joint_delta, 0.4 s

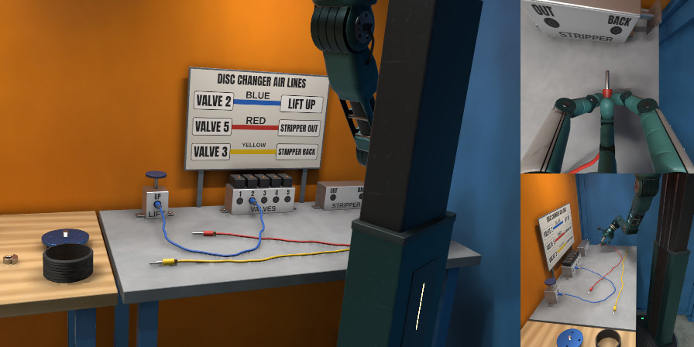R joints 94 30 64 52 -105 49, 185 -490 918, 35 -30 -89, -78 -62 -10, 10, tips 0 -14 152, 13 8 153, 10 -6 134. Torso joints 773. Base. Camera -529 927 1356, 63 -74 -24, -74 -66 8

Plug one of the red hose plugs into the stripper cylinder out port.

R404418624522533610490t500509496i489494494m500500500
